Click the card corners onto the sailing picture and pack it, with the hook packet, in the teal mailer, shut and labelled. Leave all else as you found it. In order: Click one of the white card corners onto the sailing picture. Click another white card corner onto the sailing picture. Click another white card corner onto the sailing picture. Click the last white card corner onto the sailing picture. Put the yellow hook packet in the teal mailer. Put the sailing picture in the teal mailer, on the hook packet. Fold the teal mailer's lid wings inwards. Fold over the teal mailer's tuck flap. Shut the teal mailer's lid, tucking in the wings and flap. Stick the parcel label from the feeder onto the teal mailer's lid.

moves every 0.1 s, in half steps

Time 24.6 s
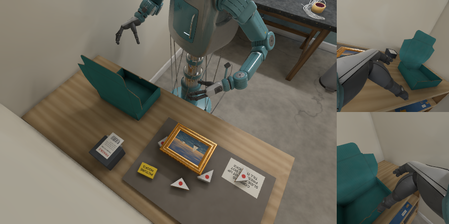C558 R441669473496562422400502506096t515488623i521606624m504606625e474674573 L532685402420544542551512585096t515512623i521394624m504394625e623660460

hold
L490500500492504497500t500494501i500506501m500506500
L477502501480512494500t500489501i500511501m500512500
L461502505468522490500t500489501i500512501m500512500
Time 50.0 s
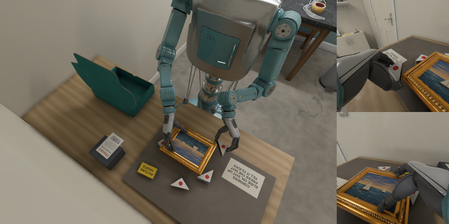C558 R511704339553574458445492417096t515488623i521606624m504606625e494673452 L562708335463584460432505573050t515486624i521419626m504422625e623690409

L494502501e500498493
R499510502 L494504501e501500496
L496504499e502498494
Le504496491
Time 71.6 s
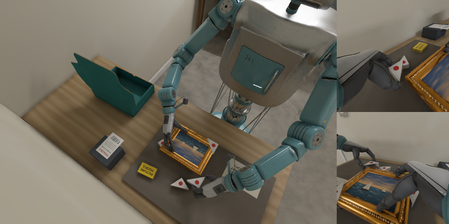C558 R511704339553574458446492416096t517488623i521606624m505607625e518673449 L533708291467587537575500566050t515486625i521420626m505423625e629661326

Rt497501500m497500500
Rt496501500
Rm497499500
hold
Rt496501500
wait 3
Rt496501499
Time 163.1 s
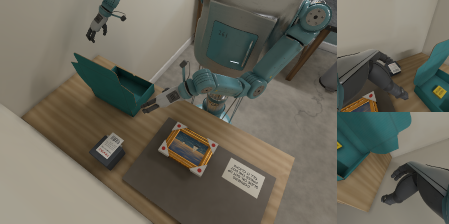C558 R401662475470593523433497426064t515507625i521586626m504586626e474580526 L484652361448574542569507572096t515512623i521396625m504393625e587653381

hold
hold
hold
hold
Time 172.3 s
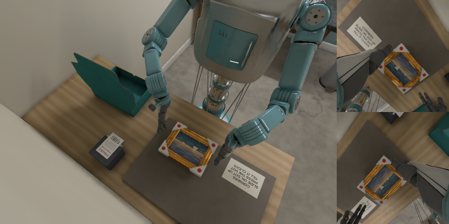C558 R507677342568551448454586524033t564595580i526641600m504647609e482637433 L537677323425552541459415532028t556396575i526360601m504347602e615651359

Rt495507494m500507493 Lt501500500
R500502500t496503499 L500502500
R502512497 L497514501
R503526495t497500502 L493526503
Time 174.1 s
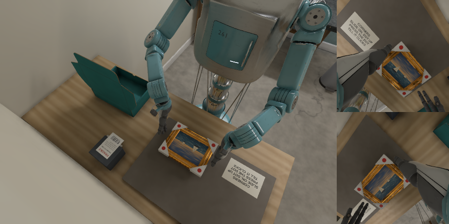C558 R508684341569551448455586524030t555604574i527644597m504654602e485640433 L536684324424551541459414531028t555396574i526359601m504347602e614652361

R503518499 L500516500
R504528501 L499528502498498499500
R504532498 L499532502
R505526496502500501500 L495526504
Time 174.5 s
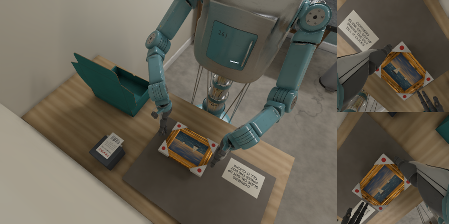C558 R509688341569551448455586524030t555604574i527644597m504654602e487642433 L536688324424551540459415531028t555396574i526359601m504347602e614654362

R512514493 L491514506
R516502491 L486504510
R517498490 L483500510
R517500490 L483498510
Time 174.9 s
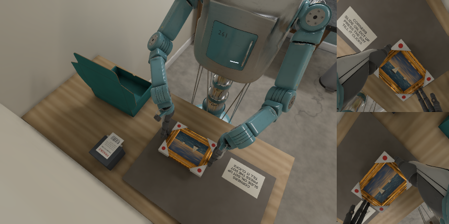C558 R511691339569551448454586524030t555604574i527644597m504654602e489642431 L533691325424551540458415531028t555396574i526359601m504347602e613654363

R518500488 L483498510e496494495
R518500488m501501498 L479500513e497494493
R522498486 L478500514i501499498e496494495
R522498489i500497504m501498502 L478500514i501500499m501502502e494496498
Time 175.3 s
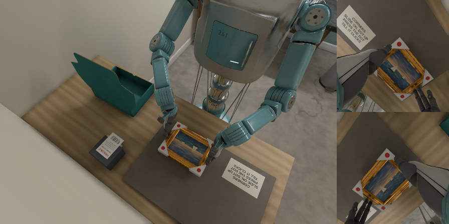C558 R514691337567553449453584526034t555604574i527648591m504658596e491641428 L530691327425553539457416532032t555396574i527355595m504344599e612653362

R518498491i500495506m500496505
R514498493i500493508m500493509 Li500502502m500504505
Ri499492509m500492511 Li500503502m500504505
Ri499494508m500491511 Li500503503
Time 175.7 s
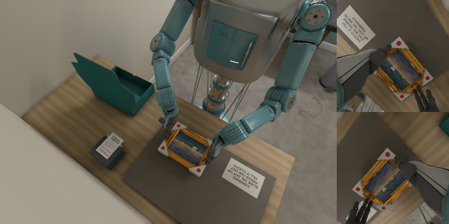C558 R514691337567554449452584527035t555604574i527648590m505658595e492641428 L530691327425554538456416532033t555396574i527353593m505343597e612652362

Ri499493508m500493509 Li500504503m500505506
Ri499493509m500492510 Lm500506507
Ri499492509m500491510 Li500503502
Ri499492509m500490511 Li499506506m499509511
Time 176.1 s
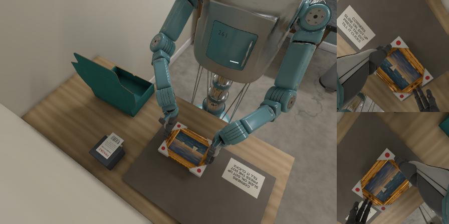C558 R514691337567554449452584527034t555604574i527647592m504657597e492641428 L530691327425554539456416532034t555396574i528352590m505342596e612652362

Ri499492510 Li499507507m499510512
Ri499492510m500489512 Li499510510m499511513
Ri499491510m500488512 Li499507509m499510512
R516492494i499489512 L486494510i499507509m499511512
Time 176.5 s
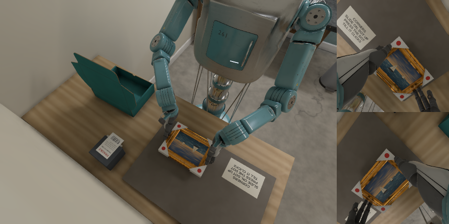C558 R514691337566555449452583527032t555604574i527646594m504655599e492641428 L530691327426555538455417533033t555396574i527354591m505343597e612652362

R517486492i499489512m500488512 L486488510m499511513
R517480492494498491500i499489511m500488512 L486480510i500508510m499512513
R518472491 L486474510m500513514
R518464491m500488512 L485466512i500509511m500514515
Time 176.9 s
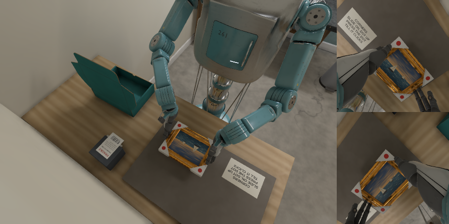C558 R514690337566555449452583527030t555604574i527644596m504654601e491640428 L530689327426555538455417533033t555396574i527353592m504343598e612652361

R520454492i499490510 L485456514i500510511
R532452495493498493500 L496454517m500515515
R549454499490498493500 L513456521502502511500i499510511
R572468508489496495500e498512511 L534470528500502514500i499510511m499515515
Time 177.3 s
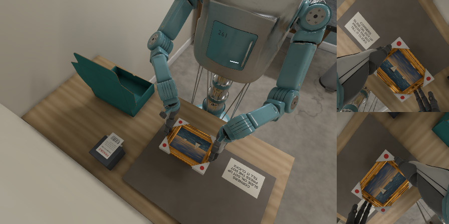C558 R516681338565555448451583527030t555604574i527644596m504654601e489639428 L533681327426556537455417533031t555396574i527355594m505345600e614651360

R590484513486496495500 L554484534497502515500i499509509m499515515
R601492515485496494500 L563496538497502515500i499509510m499515515
R602494516485496494500i498489511 L565498539497502515500m500516515
R604494517486494495500m500488512 L565498539497504515500i500509510
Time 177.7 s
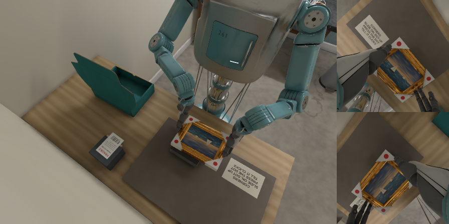C558 R531680342564555446447582522030t555604574i527644596m504654601e490643430 L548679332423555533457418538031t555396574i527355595m504345600e630658365

R601494518486494495500 L562498537497504515500i500510511
R590494513487494494500 L550498534500502514500i500510511m500516515
R572494508488496492500 L533498530503502514500
R549494502490496490500m500487513 L510498521504504512500
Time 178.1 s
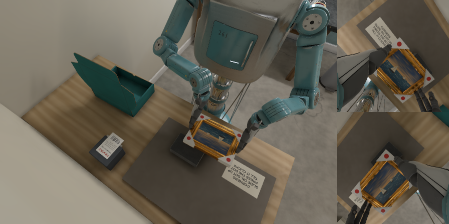C558 R544680346562555444444581518031t555604574i527644596m504654601e495646430 L562679336422554530459419541030t555396574i527356596m504346601e645661370

Ri498488512 L492498516i499509510
Lm500516515
Li499509509
Ri499487513 Li499510510
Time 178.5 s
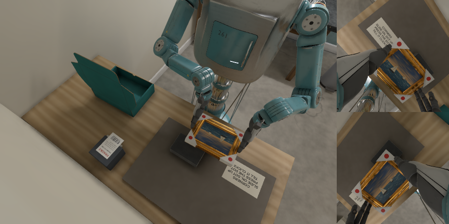C558 R546680347562554444444581517031t555604574i526644596m504654601e495647431 L563679337422554530460419542031t555396574i527355596m504346601e646661371

Rm501486514 Lm500517515 B500499500
B498492500
R522494493 Li499511510 B496482500
Li499511510m501517515 B494471500
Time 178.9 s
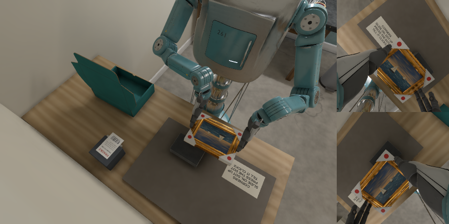C558 R544680349562555444444581517031t555604574i527644596m504654601e493647433 L561679339422554530460419542030t555396574i527356596m504347602e643661373

Li499511511 B492462501
Li499511511 B490453501
Li499512511m501517515 B489447501
Ri498487512 L480496515i499511511 B488441500
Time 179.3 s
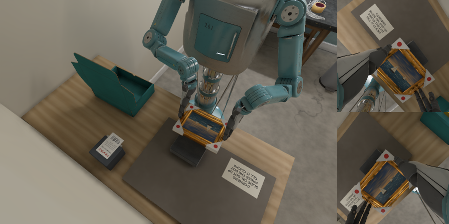C558 R532680361562555444444581517031t555604574i527644596m504654601e479647447 L549679351422555530459419542030t555396574i527356596m504347602e630661388

B487438500
Ri498486512 Li499511511 B486435501
Ri498486513 B486434501
Rm501486513 Lm500516515 B486435501
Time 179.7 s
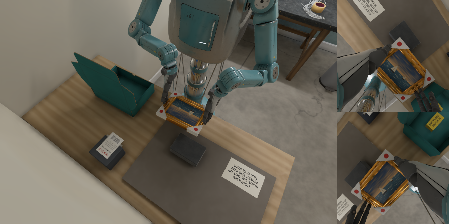C558 R511680381563555444444581517030t555604574i527644596m504654602e458647467 L529679371422555529459419542030t555396574i527357597m505347602e609661408

Ri498486513 B487438501
B488443501
B489448500
B490455500
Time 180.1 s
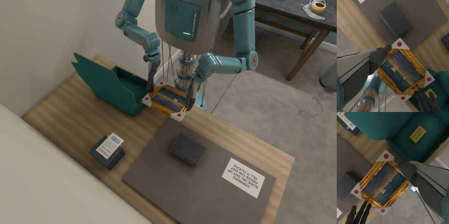C558 R490680402563555444444581517030t555604574i527643597m504653602e440647486 L508679392422555529459419542030t555396574i527356597m504347602e591661427

B492463500
B494472500
B496482500
B498492501
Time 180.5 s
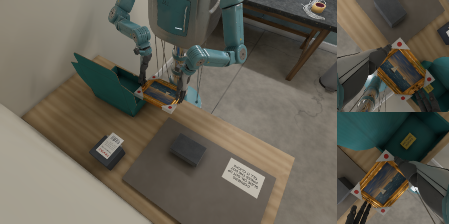C558 R481680412563555444444581517030t555604574i527643597m504653602e430647495 L498679402422555529459419542030t555396574i527356597m504347602e582661436

hold
hold
Ri498486513
hold
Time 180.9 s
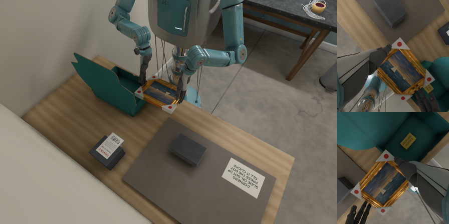C558 R481680412563555445444581517030t555604574i527643597m504653602e430647495 L499679402422555529459419542030t555396574i527356597m504347602e582661437

hold
hold
hold
Rm500486512e513514506
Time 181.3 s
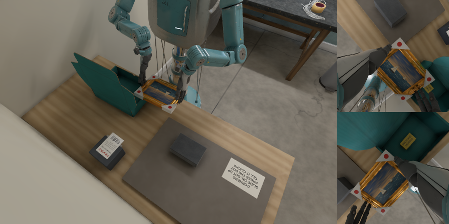C558 R481680412563555445444581517030t555604574i527643597m504653602e430647495 L499679402422555529459419542030t555396574i527356597m504347602e581661437

Re529530510
Re545542516
Rm501486513e554544517 Li498512511
Ri499487513m501485513e556542517
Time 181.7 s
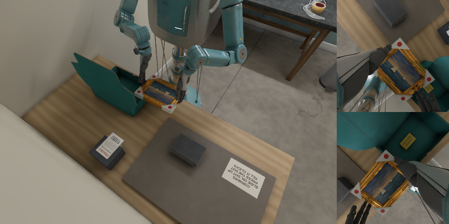C558 R481680412563555445444581517030t555604574i527643597m504653602e437653497 L499679402422555529459419542030t555396574i527356597m504347602e581661437

Rm501485514e545530511
hold
Li499512511
Ri498487512 Lm501515514
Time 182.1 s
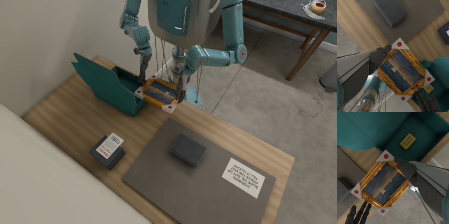C558 R481680412563555445444581517030t555604574i527643597m504653602e442656499 L499679402422555529459419542029t555396574i526357597m504347602e581661437

Ri498488512m501486513 Li499512512
hold
Ri498488512
Ri498487513 Li499512512
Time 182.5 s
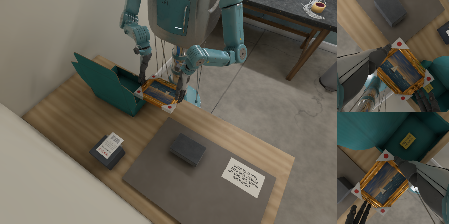C558 R481680412563555445444581517030t555604574i527644597m504653602e442656499 L499679402422555529459419542030t555396574i527356597m504347602e581661437

R516494494i498486513 L474498516
R500494500m500486514 L457498524
R480494508i498485513 L435500531
R461494515i498487512 L416500538i499512511
